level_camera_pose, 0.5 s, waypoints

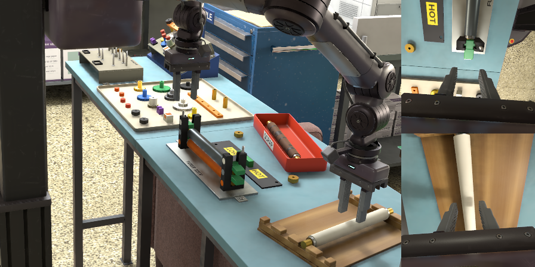R 349 641 1208, 0 100 1, -60 0 80, 38. L -6 568 1671, 0 100 0, -91 0 -41, 38. Base. Camera 706, 2 37 93, 100 -6 0
R587660552500600501440500580038 L499642668500600500409500459038 B500500500

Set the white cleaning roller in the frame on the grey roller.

R587669552500600500439500579038
